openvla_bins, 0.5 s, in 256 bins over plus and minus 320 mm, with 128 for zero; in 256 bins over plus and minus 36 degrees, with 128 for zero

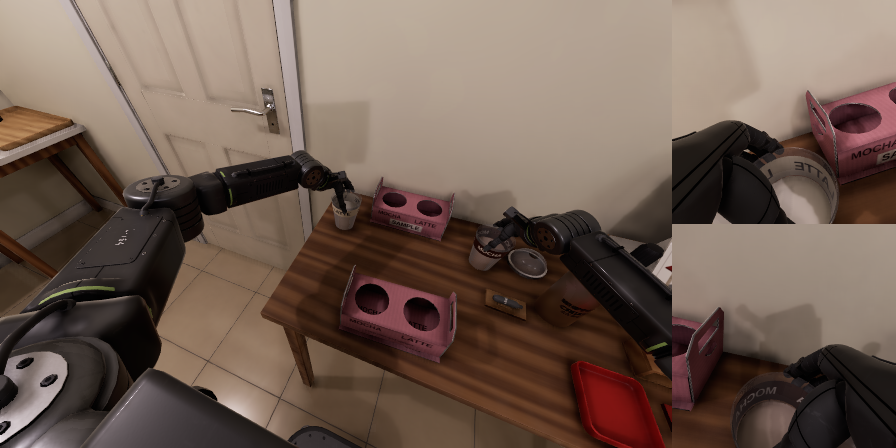R 404 32 659, -33 45 83, 63 -55 55, 81, tips 13 -10 103, 18 88 104, 3 84 106, -11 82 103, -24 82 89. L 35 -73 762, 42 71 57, -24 69 -68, 81, tips 13 10 103, 17 -88 105, 3 -84 105, -11 -81 102, -23 -82 89. Base. Head 22 45. Camera 599, 0 -70 -71

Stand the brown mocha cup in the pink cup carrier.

128 111 110 128 128 128 218 128 128 128 128 128 128 128 128 128 128 128 128 128 128 128 128 112 111 128 128 128 215 128 128 128 128 128 128 128 128 128 128 128 128 128 128 128 128 128 128 128 128
